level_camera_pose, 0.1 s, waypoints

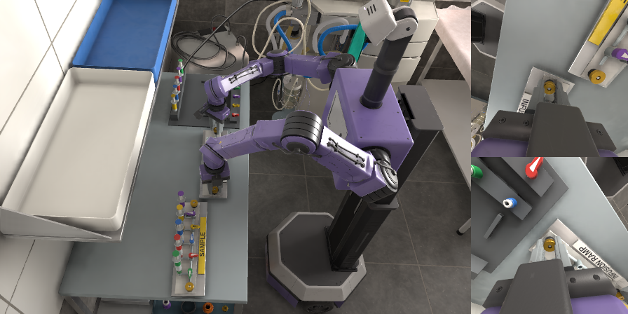R -33 1118 1052, 0 100 0, 79 0 -61, 23. L -30 1117 760, 0 100 0, -97 0 -24, 23. Camera 1159, 3 78 63, 100 -4 0
R492779513500600500579500439023 L492779440500600500403500476023

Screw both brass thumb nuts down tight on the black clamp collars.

R492779513500600500522500402000 L493779440500600500410500544000
